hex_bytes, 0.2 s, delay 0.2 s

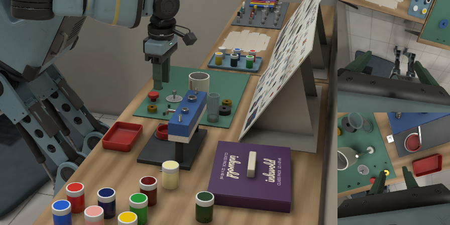R -16 582 1345, 0 100 -1, -35 -1 -94, 44. L 19 347 1951, 0 100 0, -26 0 -96, 110. Camera 703, 0 45 89, 100 -1 0

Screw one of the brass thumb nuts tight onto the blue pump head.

7736F79337F480F5299A1800800800800800800000
